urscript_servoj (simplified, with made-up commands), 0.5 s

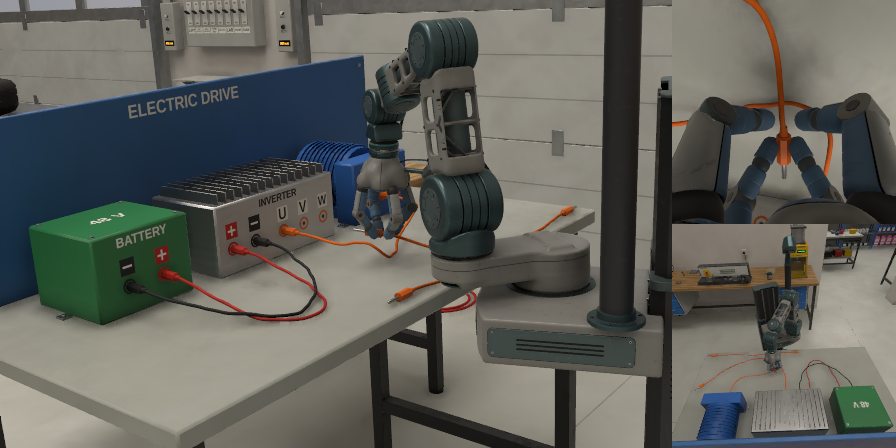R joints -33 84 4 119 -3 53 -88, 416 -158 915, 7 -3 -100, 77 63 3, 26, tips 0 -26 154, 28 0 151, 0 19 157, -20 0 157. Torso joints 530. Base. Camera -110 1549 1431, 33 -90 -27, -94 -33 -6
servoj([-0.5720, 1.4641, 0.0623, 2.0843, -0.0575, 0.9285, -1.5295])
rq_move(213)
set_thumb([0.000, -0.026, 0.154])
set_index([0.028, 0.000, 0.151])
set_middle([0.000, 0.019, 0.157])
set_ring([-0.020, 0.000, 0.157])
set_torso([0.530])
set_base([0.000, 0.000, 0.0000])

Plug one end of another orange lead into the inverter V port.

servoj([-0.5420, 1.2701, 0.3401, 1.6926, -0.0139, 1.0887, -1.1443])
rq_move(236)
set_thumb([0.000, -0.027, 0.155])
set_middle([0.000, -0.030, 0.115])
set_ring([0.029, 0.000, 0.115])
set_base([0.000, 0.000, 0.0003])
